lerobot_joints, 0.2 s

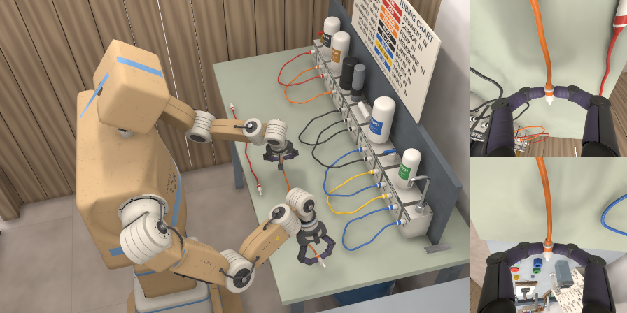R joints 36 4 -34 79 2 -106 14, 484 -218 60, 19 -31 -93, 97 22 12, 9, tips 0 -14 129, 0 12 129. L joints 36 2 -34 77 -1 -106 19, 482 210 59, 18 31 -93, -98 19 -12, 9, tips 0 14 129, 0 -12 129. Torso joints 600. Base. Camera 164 -958 1428, 8 66 -74, 98 -20 -7
{"right_j1.pos": 35.7, "right_j2.pos": 3.7, "right_j3.pos": -34.0, "right_j4.pos": 78.8, "right_j5.pos": 1.6, "right_j6.pos": -106.0, "right_j7.pos": 14.3, "right_grip.pos": 7, "right_thumb_x.pos": 0.0, "right_thumb_y.pos": -13.8, "right_thumb_z.pos": 128.9, "right_index_x.pos": 0.0, "right_index_y.pos": 11.5, "right_index_z.pos": 129.5, "left_j1.pos": 36.3, "left_j2.pos": 2.4, "left_j3.pos": -34.1, "left_j4.pos": 77.1, "left_j5.pos": -0.5, "left_j6.pos": -106.4, "left_j7.pos": 18.7, "left_grip.pos": 7, "left_thumb_x.pos": 0.0, "left_thumb_y.pos": 13.9, "left_thumb_z.pos": 129.0, "left_index_x.pos": 0.0, "left_index_y.pos": -11.7, "left_index_z.pos": 129.5, "t1.pos": 599.8, "forward.pos": 0.0, "left.pos": 0.0, "turn_left.pos": 0.0}

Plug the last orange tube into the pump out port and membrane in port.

{"right_j1.pos": 34.0, "right_j2.pos": 4.1, "right_j3.pos": -32.1, "right_j4.pos": 83.5, "right_j5.pos": -1.9, "right_j6.pos": -105.8, "right_j7.pos": 7.9, "right_grip.pos": 0, "right_thumb_x.pos": 0.0, "right_thumb_y.pos": -6.8, "right_thumb_z.pos": 124.9, "right_index_x.pos": 0.0, "right_index_y.pos": -1.0, "right_index_z.pos": 122.5, "left_j1.pos": 34.8, "left_j2.pos": 2.9, "left_j3.pos": -32.5, "left_j4.pos": 81.7, "left_j5.pos": -4.1, "left_j6.pos": -106.3, "left_j7.pos": 12.6, "left_grip.pos": 0, "left_thumb_x.pos": 0.0, "left_thumb_y.pos": 4.5, "left_thumb_z.pos": 123.5, "left_index_x.pos": 0.0, "left_index_y.pos": 3.2, "left_index_z.pos": 120.5, "t1.pos": 599.8, "forward.pos": -0.2, "left.pos": -0.2, "turn_left.pos": 0.0}
